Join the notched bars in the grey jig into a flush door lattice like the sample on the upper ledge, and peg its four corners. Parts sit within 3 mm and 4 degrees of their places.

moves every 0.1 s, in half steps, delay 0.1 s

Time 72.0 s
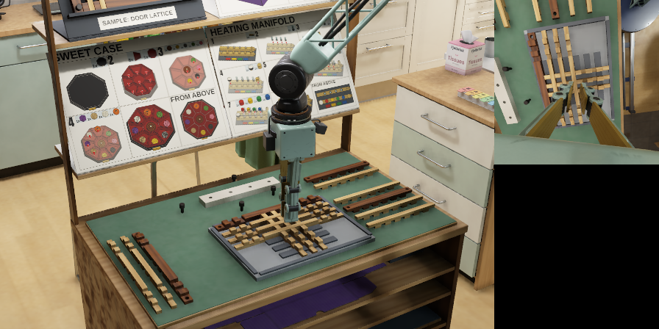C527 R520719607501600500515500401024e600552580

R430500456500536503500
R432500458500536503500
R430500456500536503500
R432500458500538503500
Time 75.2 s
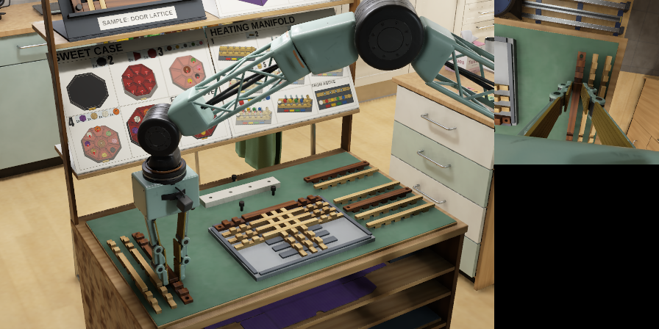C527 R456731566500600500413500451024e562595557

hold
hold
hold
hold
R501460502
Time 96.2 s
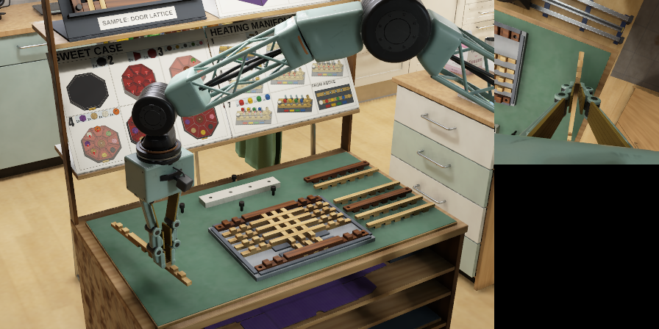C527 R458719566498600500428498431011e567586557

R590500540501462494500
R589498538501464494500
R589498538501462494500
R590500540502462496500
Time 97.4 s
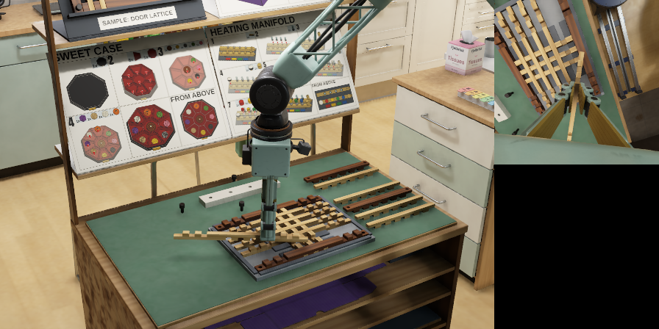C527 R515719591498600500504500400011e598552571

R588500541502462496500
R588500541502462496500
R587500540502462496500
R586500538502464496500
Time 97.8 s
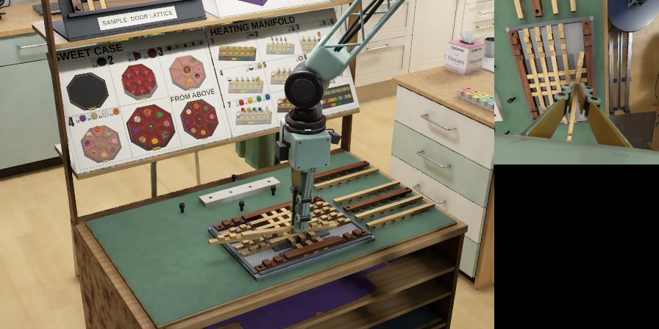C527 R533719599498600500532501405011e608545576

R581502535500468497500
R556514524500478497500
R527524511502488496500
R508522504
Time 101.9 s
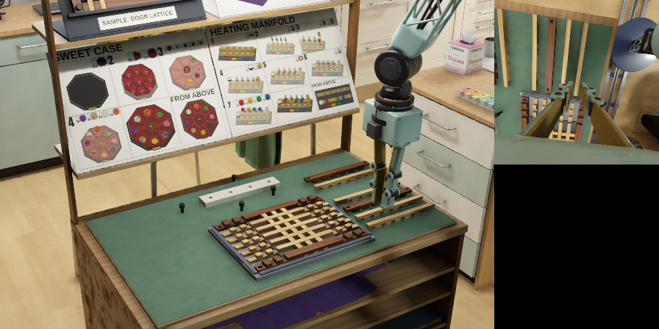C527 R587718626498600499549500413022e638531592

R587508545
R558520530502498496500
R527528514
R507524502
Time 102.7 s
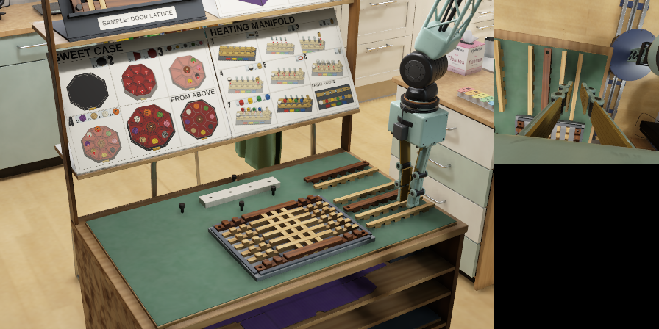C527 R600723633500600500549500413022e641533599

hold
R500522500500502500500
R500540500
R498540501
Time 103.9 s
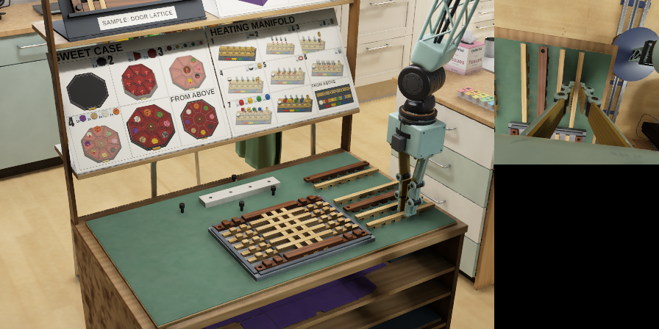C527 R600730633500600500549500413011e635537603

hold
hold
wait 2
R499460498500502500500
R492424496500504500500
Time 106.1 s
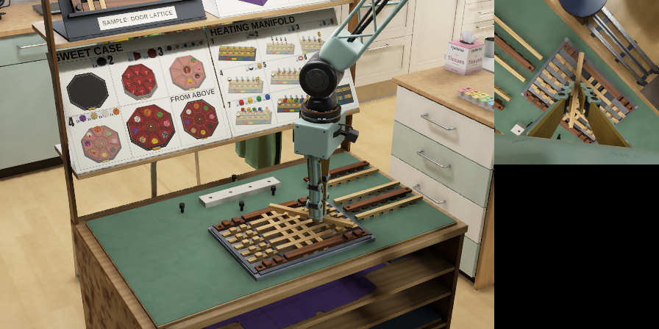C527 R536718607501600501449501414011e609545580

R416502468500536503500
R418502467499538506500
R416502468499538506500
R416500468498538504500
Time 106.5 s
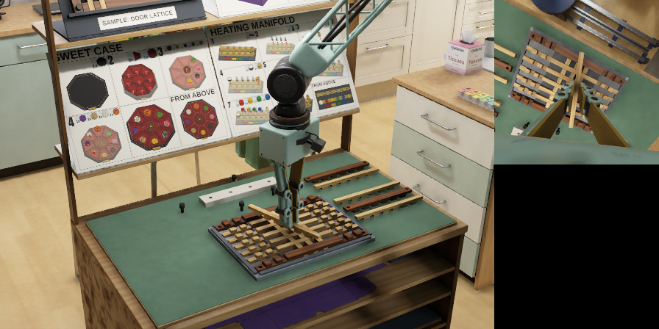C527 R518718600501600501427501431011e599552576

R419502468500536503500
R426506470500532503500
R448516478501522504500
R473524489498512504500
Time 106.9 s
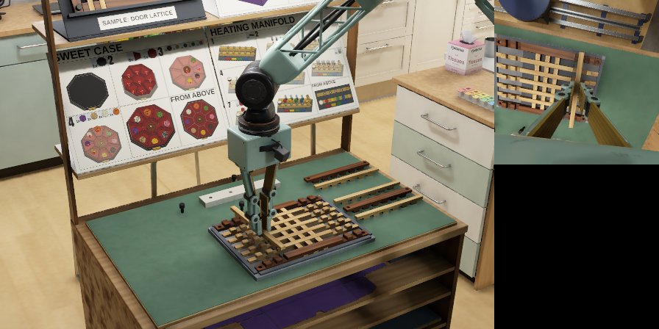C527 R503719594502600501414502450011e590559572

R490520498
R498510501
hold
R501500502501500502500
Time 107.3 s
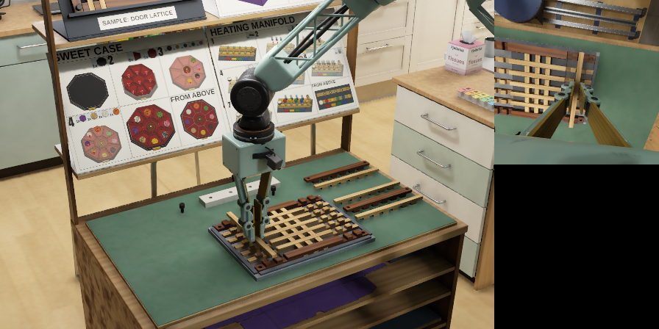C527 R502722593500600500413500451011e589560573

hold
hold
hold
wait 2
R502504499
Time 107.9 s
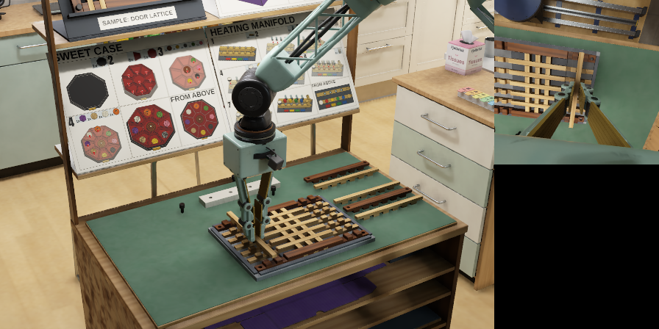C527 R502722593499600500413500451011e590560573

R502508499
R500512500
R500514500
R500514500
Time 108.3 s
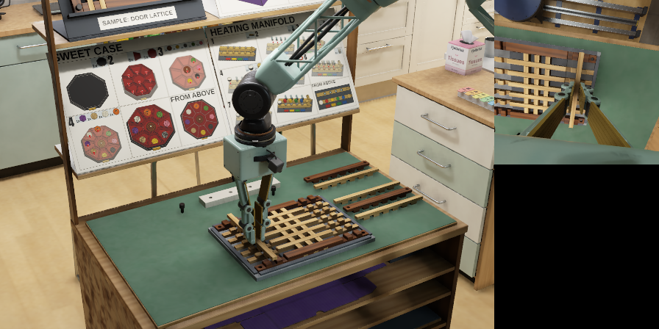C527 R502724593500600500413500451011e588561573

R500514500
hold
R500506500
hold
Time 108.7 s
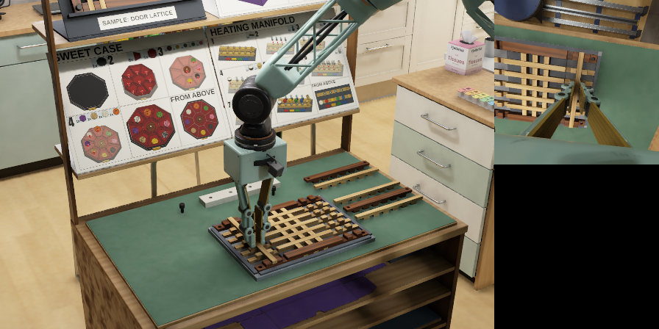C527 R502726593500600500413500451011e588562573

hold
R500502500500500500511
hold
hold
R500504500
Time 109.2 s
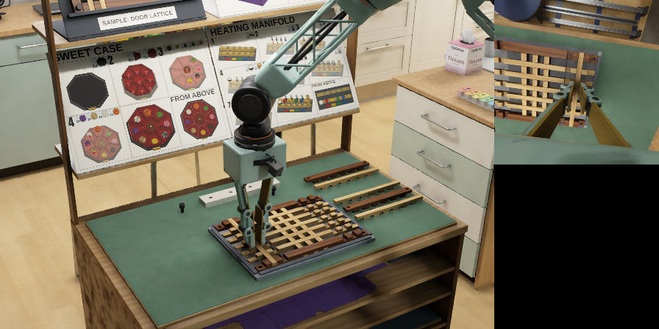C527 R502726593500600500413500451022e588562573

hold
hold
R514476507500494500500
R530452517500486500500
R553454529500474500500
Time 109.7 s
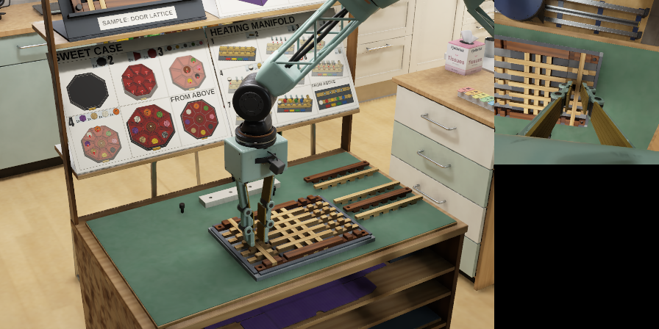C527 R505721595500600500415500447023e591558573

R569484536500466500500
R576500538499464498500
R577496540499464498500
R576498541500464497500
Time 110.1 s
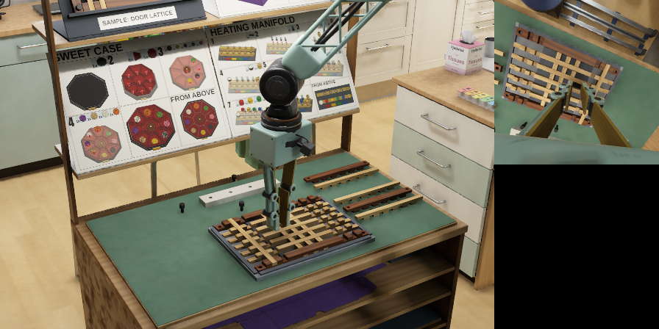C527 R520719603499600500431499427023e601551578

R576500541502464496500
R574498540502464496500
R576498541500464497500
R576498541500462497500
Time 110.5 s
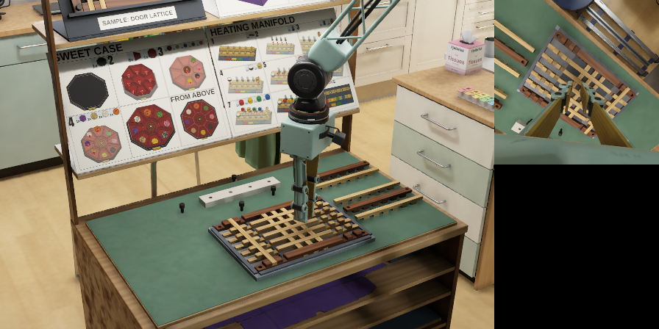C527 R536718611499600500454499411023e610545583

R576498541500464497500
R574498540502464496500
R577498540502464496500
R574498540502464499500
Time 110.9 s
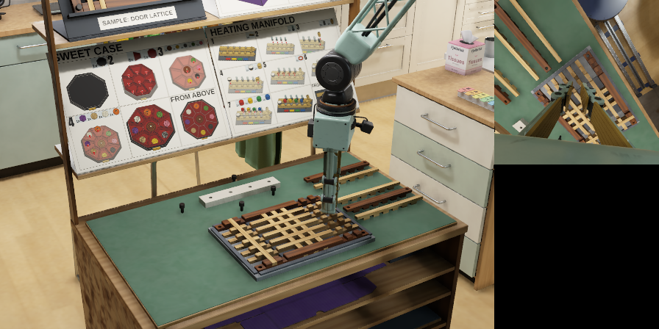C527 R552718620499600499479499402023e619541588

R576498541502464499500
R574498540502464496500
R574498540502464496500
R577498540502464496500
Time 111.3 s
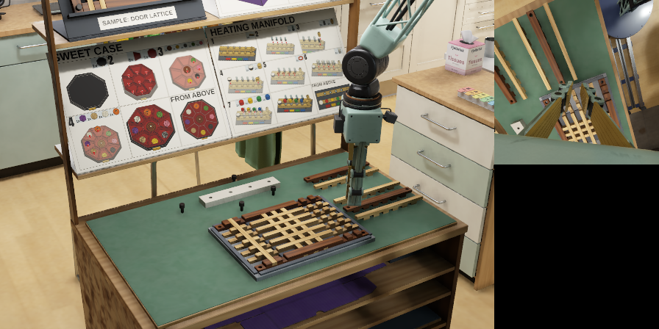C527 R568718629499600499507500400023e628537593

R576500541500464497500
R573500541500464497500
R574498540502464496500
R573502538503464497500
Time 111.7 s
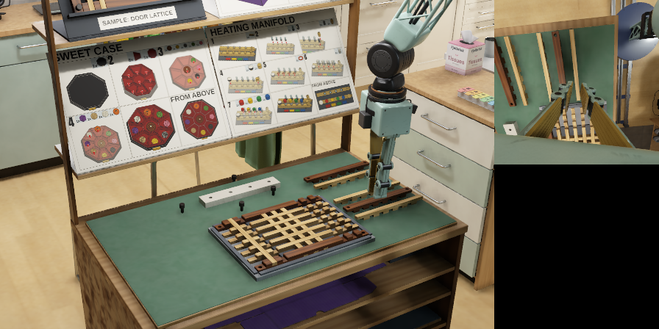C527 R584717638499600499533499406022e636534598

R566510536503468497500
R546520524502480496500
R522528511502490496500
R505524503
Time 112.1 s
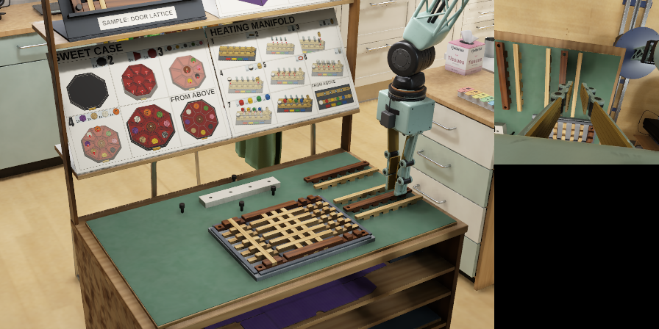C527 R594721643499600499549500413023e640535604

R500510500
hold
R498500501
R500502500
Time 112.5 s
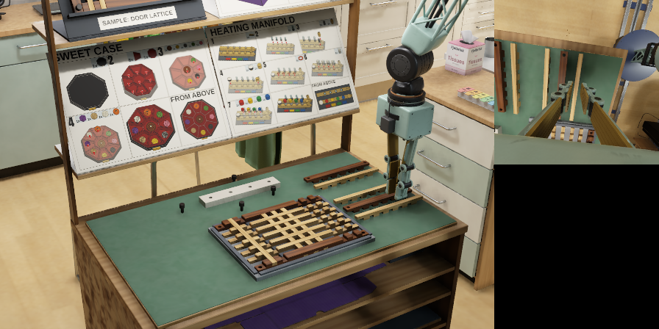C527 R594723643500600500549500413023e638536604

hold
hold
hold
R500520500
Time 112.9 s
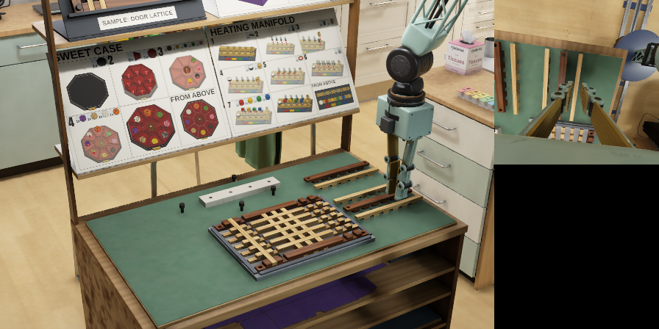C527 R594723643500600500549500413023e638536604

R500538500
R498540501
R500524497
R499510498
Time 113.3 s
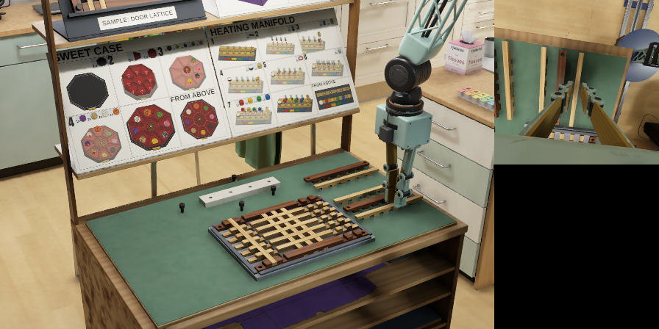C527 R594730643500600500549500413023e634540608

R500504500
hold
R502500499500500500478
hold
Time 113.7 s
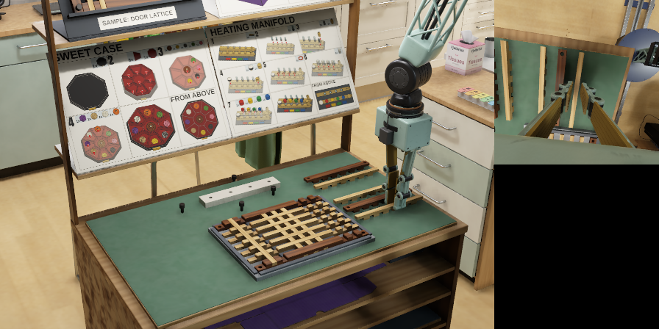C527 R594730643500600500549500413023e634540608

hold
hold
hold
hold
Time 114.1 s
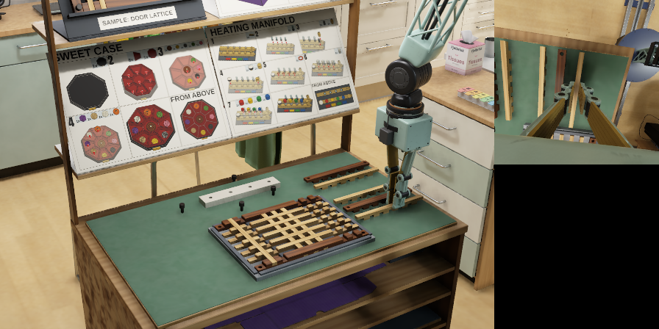C527 R594730643500600500549500413011e634540608

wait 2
R497460500500502500500
R492424496500506500500
R469426481500516500500
R440466472500530500500
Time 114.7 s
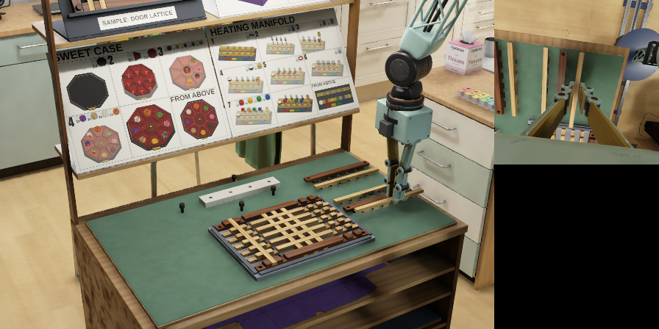C527 R593720642499600501546501411011e639534601

R425494463499536498500
R426498460497538500500
R427502462497538503500
R427502462498538504500
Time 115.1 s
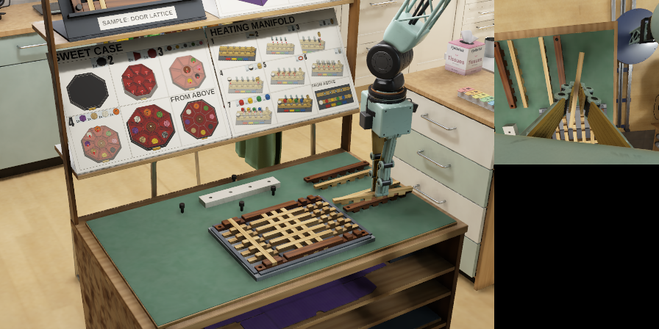C527 R578718634502600501521500402011e631536595

R428500461498536504500
R428500461500536503500
R427502462500538503500
R426502460498538504500
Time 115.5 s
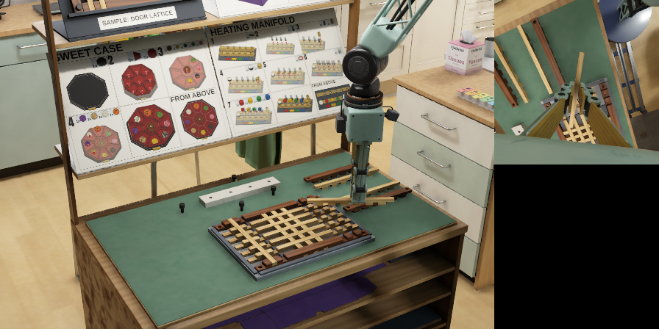C527 R563718626502600501493501400011e622539590

R427500462498538504500
R427500462498538504500
R427502462500538503500
R428500461500536503500
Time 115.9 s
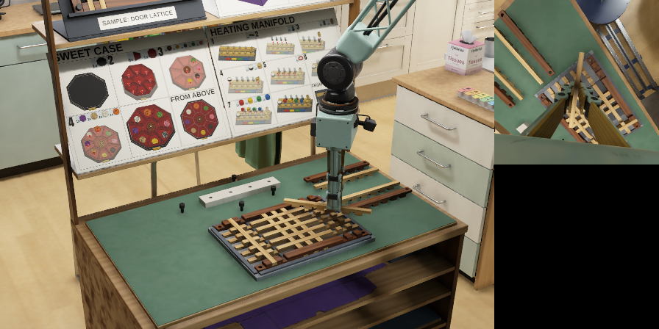C527 R547718618501600500465501406011e614543585

R428500461500536503500
R427502462498536504500
R427502462498536504500
R428502463500538503500
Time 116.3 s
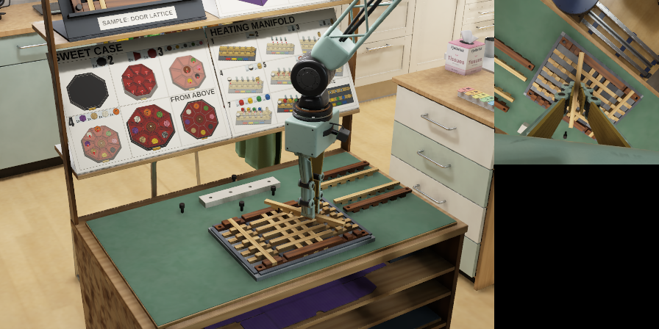C527 R532718609501600500441501419011e606548581

R427502462500538503500
R428500461500536503500
R430502462498536504500
R435504465498534504500
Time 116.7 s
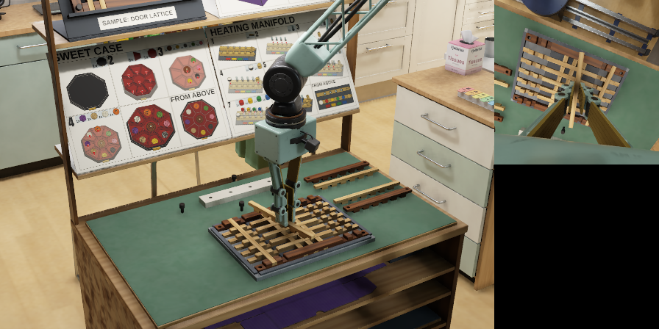C527 R517718601502600501421502439011e597554576

R454516476500522503500
R476524486500512503500
R492520496
hold
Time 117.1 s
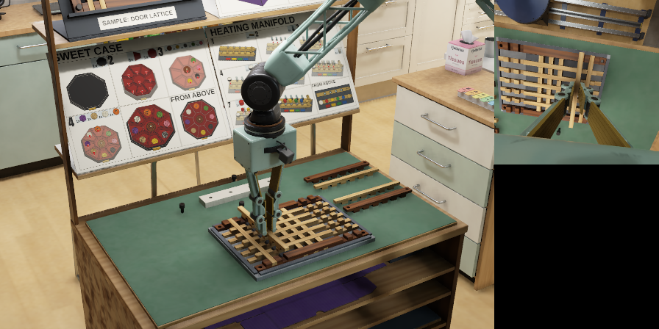C527 R508722597501600500413501452011e592558575

R501500502
R500500500
hold
hold
